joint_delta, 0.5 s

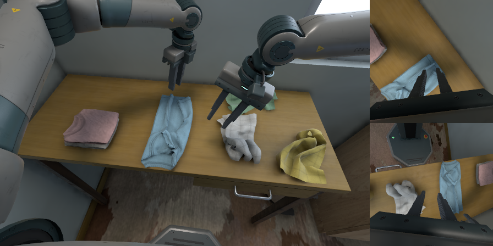R joints 104 35 -103 125 -82 62 -73, 474 -50 987, -1 30 -95, 33 90 28, 40. L joints 97 18 -105 81 -85 88 -57, 672 115 937, -2 17 -98, 88 -47 -10, 32. Torso joints 696. Base. Head 7 53. Camera 130 8 1413, 60 7 -80, 12 -99 0

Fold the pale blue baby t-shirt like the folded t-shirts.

R507570495493530498609500 L488551509530511434698500 B500500500 E500500
